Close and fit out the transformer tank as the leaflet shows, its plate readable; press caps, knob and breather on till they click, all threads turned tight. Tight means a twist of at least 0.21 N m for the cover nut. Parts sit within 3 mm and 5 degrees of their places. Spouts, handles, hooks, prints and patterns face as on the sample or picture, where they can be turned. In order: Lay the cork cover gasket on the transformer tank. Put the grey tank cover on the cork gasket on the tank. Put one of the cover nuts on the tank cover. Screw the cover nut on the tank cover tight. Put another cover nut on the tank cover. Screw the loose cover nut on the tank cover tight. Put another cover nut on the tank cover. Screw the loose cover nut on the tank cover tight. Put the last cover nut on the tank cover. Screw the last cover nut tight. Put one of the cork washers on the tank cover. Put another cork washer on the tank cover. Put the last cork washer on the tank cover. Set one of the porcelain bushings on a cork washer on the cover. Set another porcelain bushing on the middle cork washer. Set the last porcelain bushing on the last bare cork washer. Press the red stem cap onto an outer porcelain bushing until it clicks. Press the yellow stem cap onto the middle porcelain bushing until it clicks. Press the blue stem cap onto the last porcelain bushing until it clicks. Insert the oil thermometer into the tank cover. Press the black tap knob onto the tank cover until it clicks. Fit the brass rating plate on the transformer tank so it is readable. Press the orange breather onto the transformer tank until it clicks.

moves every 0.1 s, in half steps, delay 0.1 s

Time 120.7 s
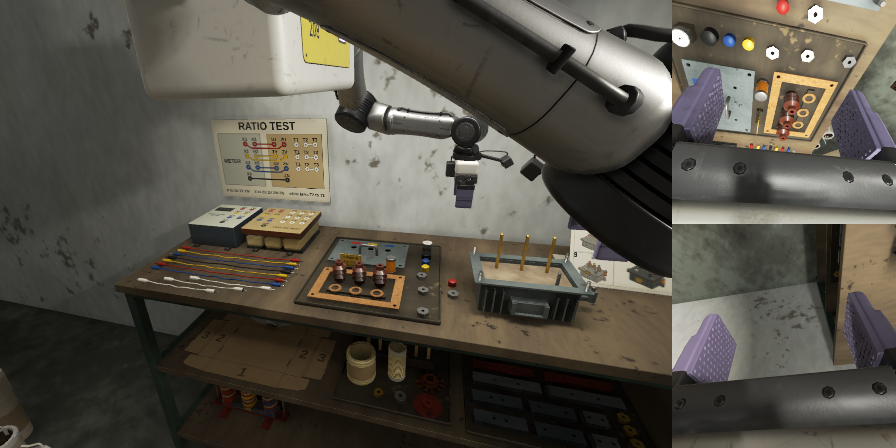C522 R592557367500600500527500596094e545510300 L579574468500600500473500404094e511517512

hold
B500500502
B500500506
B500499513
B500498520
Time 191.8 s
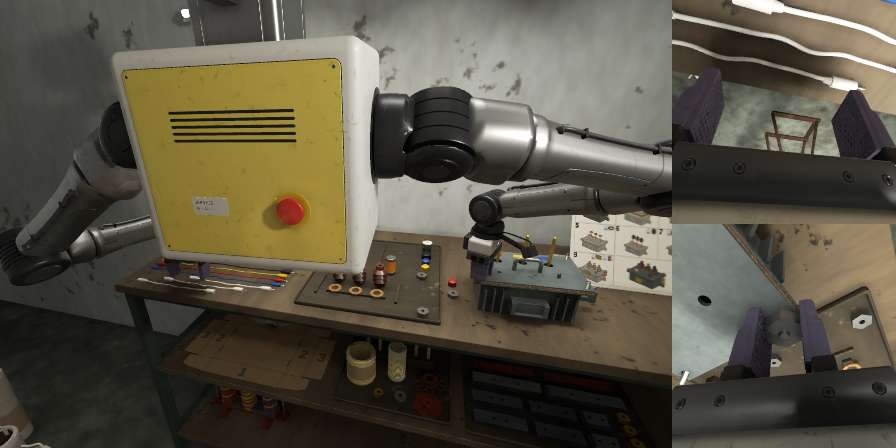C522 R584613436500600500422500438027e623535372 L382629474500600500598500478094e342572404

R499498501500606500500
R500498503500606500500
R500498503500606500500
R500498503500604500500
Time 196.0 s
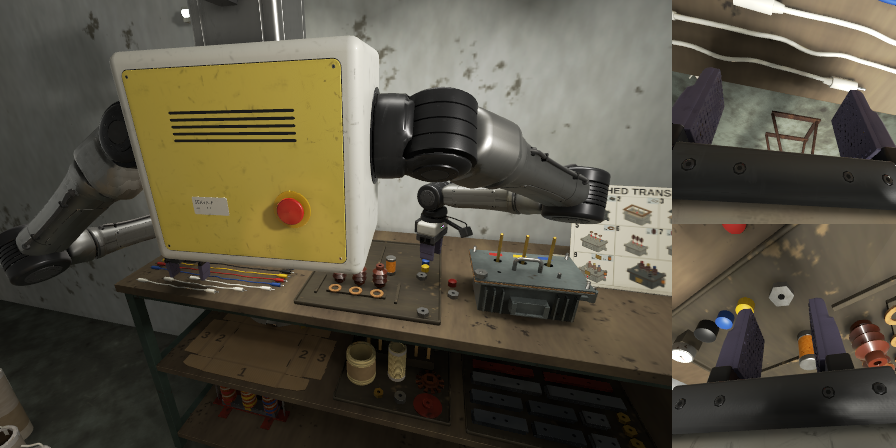C522 R560621474500600499460499408041e607554411 L382629474500600500598500478094e342572404

R491544516503444500500
R496528504503468500500
R499512499500486500500
hold
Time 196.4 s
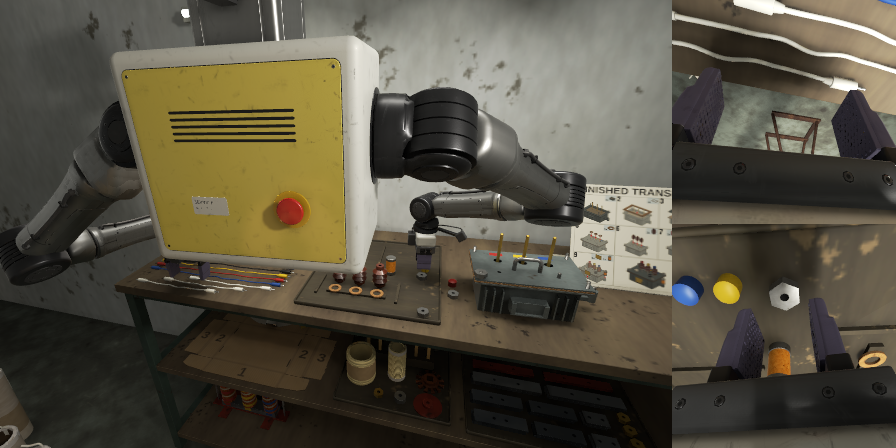C522 R558628476500600500488500401041e605556414 L382629474500600500598500478094e342572404

R501500501
hold
R501504499500502500500
R500514500500508500500
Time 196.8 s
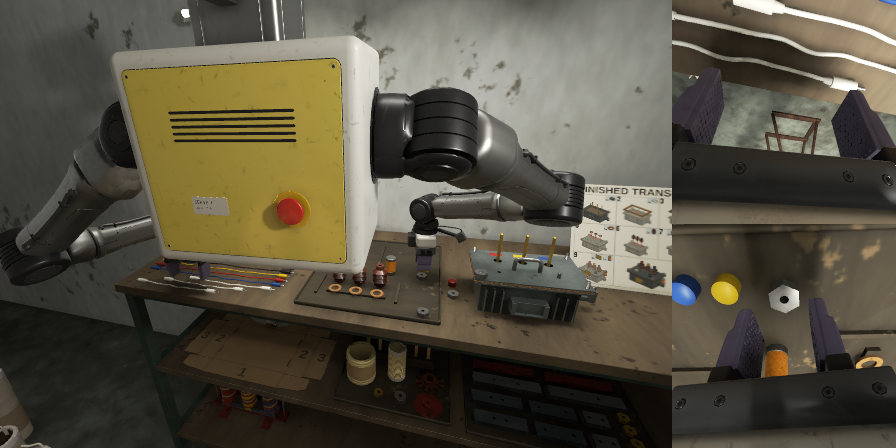C522 R558628476500600500488500401041e605557414 L382629474500600500598500478094e342572403

R500526500500512500500e494506503
R500538500500512500500
R501542501500510500500
R499538499
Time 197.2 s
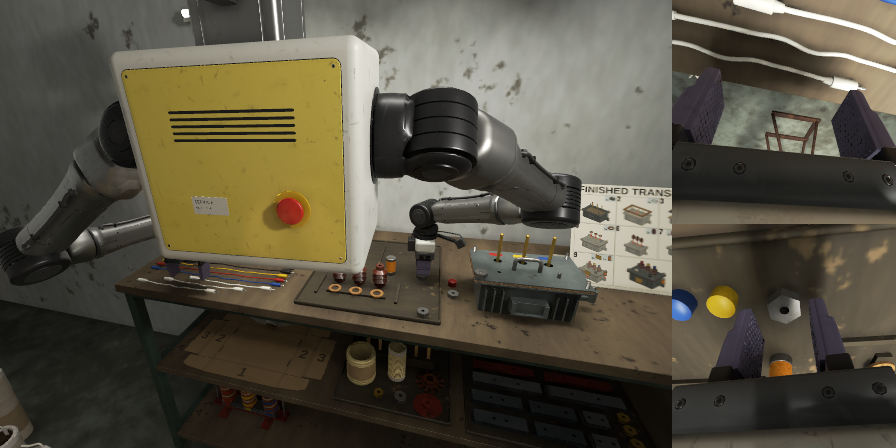C522 R559636476500600500479500402041e603559414 L382629474500600500598500478094e342572404

R499524499
R500512500
hold
hold
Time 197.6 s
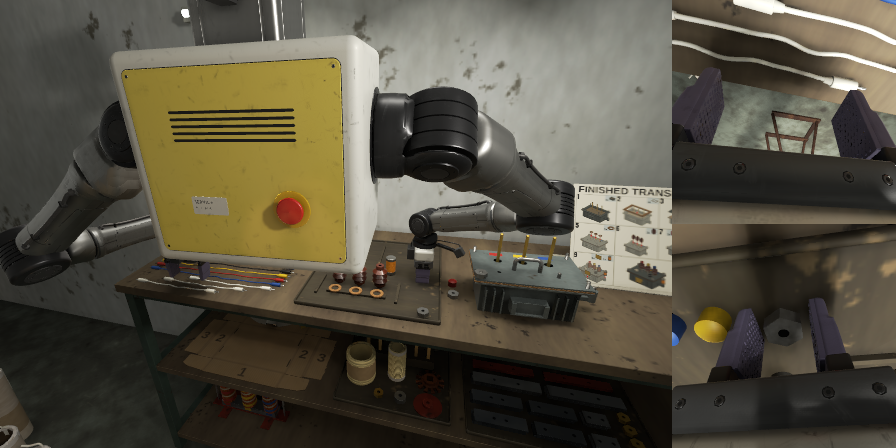C522 R558639476500600500479500402041e602561415 L382629474500600500598500478094e342572404

R500498500500500500460
hold
hold
hold
hold
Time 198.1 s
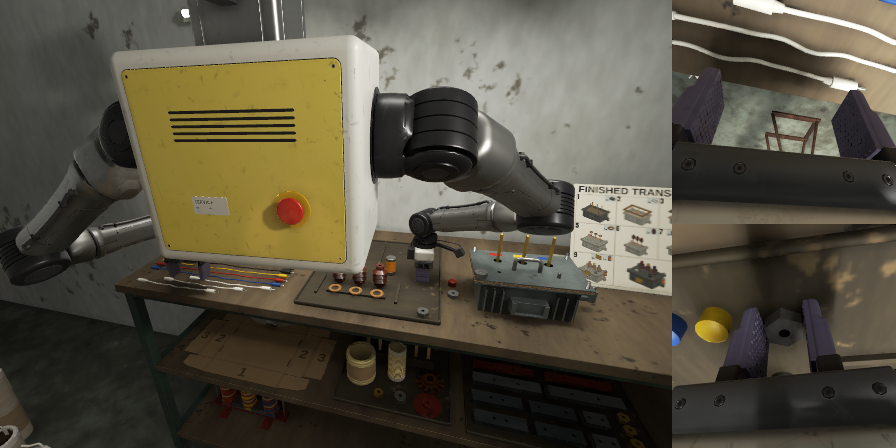C522 R558639476500600500479500402027e602561414 L382629474500600500598500478094e342572403

hold
hold
hold
R500486500
R500466500
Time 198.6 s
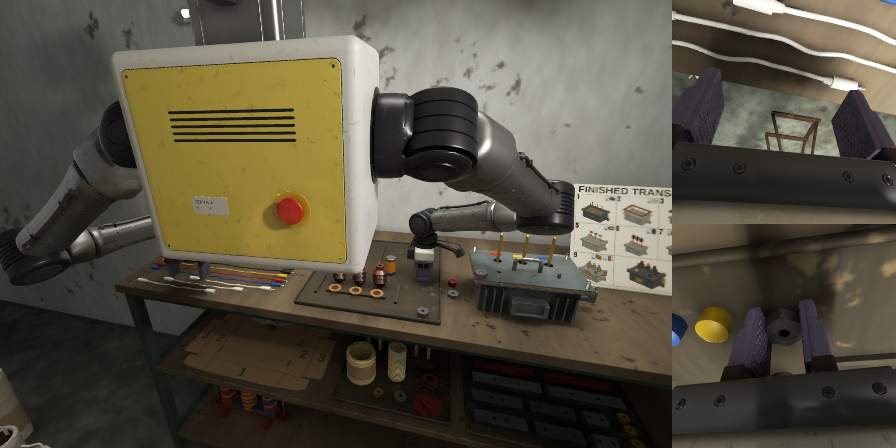C522 R558637476500600500479500402027e602561414 L382629474500600500598500478094e342572404

R501440501
R503420500
R510406498
R521402495
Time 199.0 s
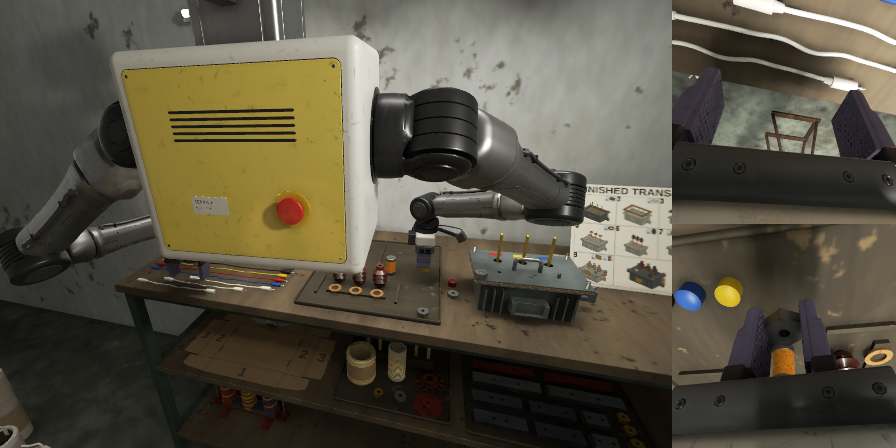C522 R560619476500600500479500402027e607554413 L382629474500600500598500478094e342572403

R536406493500494500500
R550414489500486500500
R566426484499478501500
R576436483499470501500
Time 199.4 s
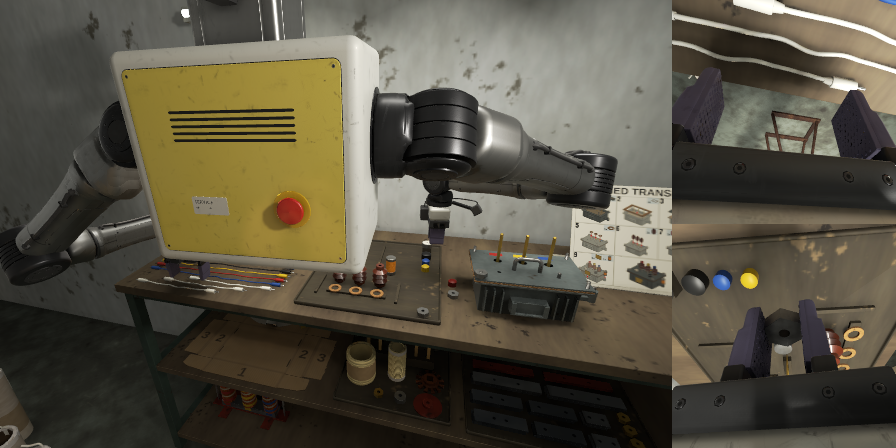C522 R572601473499600500491500400027e614543406 L382629474500600500598500478094e342572403

R586448481500468500500e532452450
R591458480501468499500e529456448
R595468479500468500500e523466448
R597474477499468499500e519472450
